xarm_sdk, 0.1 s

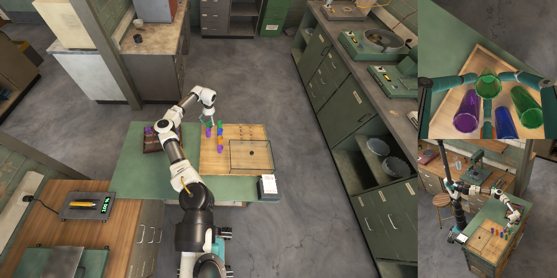R 4 -835 64, 0 0 -100, -100 -6 0, 40, tips 0 -26 199, 24 14 199, -22 13 200. Base. Head -88 58. Camera -23 -83 1079, 2 -52 -85, -100 -3 0
arm.set_servo_cartesian([4.4, -834.5, 63.5, -179.9, 0.1, -86.7])
arm.set_gripper_position(194)
arm.move_thumb(0.0, -26.1, 199.3)
arm.move_index(23.6, 13.6, 199.3)
arm.move_middle(-22.2, 12.9, 199.7)
base.move(0.0, 0.0, 0.0)
head.move(-88.1, 58.0)

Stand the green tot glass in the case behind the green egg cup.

arm.set_servo_cartesian([5.0, -835.3, 74.4, -179.8, 0.1, -86.7])
arm.set_gripper_position(107)
arm.move_thumb(0.0, -11.8, 194.7)
arm.move_index(4.4, 2.5, 193.2)
arm.move_middle(-3.1, 1.8, 192.7)
head.move(-88.0, 58.0)
